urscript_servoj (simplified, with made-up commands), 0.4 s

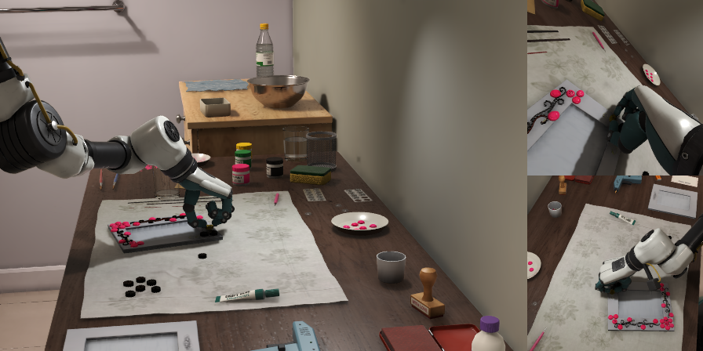R joints -3 22 80 -9 -52 57, 399 -455 695, 0 0 -100, 69 -73 0, 4, tips 17 32 107, 18 58 108, 7 44 71, -10 40 63, -21 39 57. Torso joints 374. Camera -1117 -1075 1249, 91 31 -26, 31 -95 -2
servoj([-0.0468, 0.3774, 1.3961, -0.1620, -0.9087, 0.9935])
rq_move(246)
set_thumb([0.017, 0.032, 0.107])
set_index([0.018, 0.058, 0.108])
set_middle([0.007, 0.044, 0.071])
set_ring([-0.010, 0.040, 0.063])
set_little([-0.021, 0.039, 0.057])
set_torso([0.374])

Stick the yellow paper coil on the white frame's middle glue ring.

servoj([-0.0419, 0.3717, 1.3779, -0.1696, -0.8944, 0.9966])
rq_move(251)
set_thumb([0.017, 0.034, 0.106])
set_index([0.018, 0.056, 0.108])
set_middle([0.006, 0.044, 0.071])
